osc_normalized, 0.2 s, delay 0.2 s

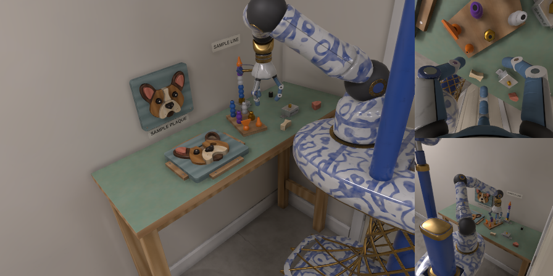R 441 -47 118, 0 1 -100, 7 -100 -1, 75, tips 0 -46 147, 39 22 146, -40 23 146. Base. Camera -218 816 622, 66 -54 -52, -69 -72 -12

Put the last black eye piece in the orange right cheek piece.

[0.111, -0.281, 0.000, 0.003, -0.011, 0.084, -0.07, 0.000, 0.000, 0.000, 0.000, 0.000, 0.000, 0.000, 0.000, 0.000, 0.000, 0.000, 0.000]
